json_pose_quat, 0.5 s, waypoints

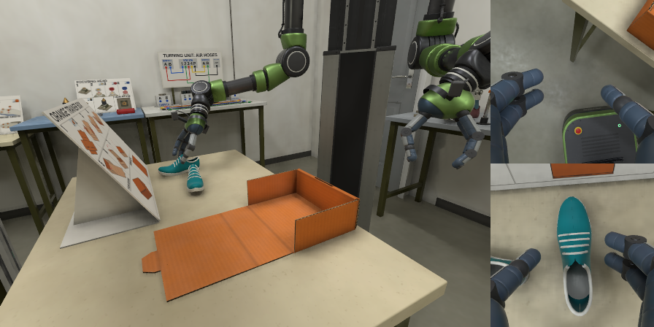R 390 -517 841, 41 -34 -85, -64 -77 0, 65, tips 0 -42 146, 12 41 147, -12 41 146. L 441 169 913, 46 -9 -88, -19 -98 0, 59, tips 0 39 146, 12 -37 146, -12 -37 147. Base. Camera 1025 11 1086, -86 -39 -34, -40 92 -5
{"right": {"position": [0.390, -0.517, 0.841], "rotation": [0.093, 0.903, -0.329, 0.261], "gripper": 0.065, "thumb": [0.000, -0.042, 0.146], "index": [0.012, 0.041, 0.147], "middle": [-0.012, 0.041, 0.146]}, "left": {"position": [0.441, 0.169, 0.913], "rotation": [0.023, 0.966, -0.093, 0.240], "gripper": 0.059, "thumb": [0.000, 0.039, 0.146], "index": [0.012, -0.037, 0.146], "middle": [-0.012, -0.037, 0.147]}, "base": [0.000, 0.000, 0.000]}

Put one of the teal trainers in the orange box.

{"right": {"position": [0.390, -0.516, 0.813], "rotation": [0.093, 0.903, -0.330, 0.260], "gripper": 0.048, "thumb": [0.000, -0.032, 0.146], "index": [0.012, 0.032, 0.147], "middle": [-0.012, 0.032, 0.146]}, "left": {"thumb": [0.000, 0.038, 0.146]}}
